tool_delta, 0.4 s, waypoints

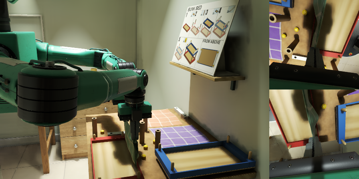R 2 369 722, 1 100 0, 98 -1 22, 3. L -36 371 890, 1 100 1, -98 2 -21, 3. Base. Camera 518, 0 26 96, 100 0 0

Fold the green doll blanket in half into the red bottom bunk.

R499491524496500500497 L500510523505500500497
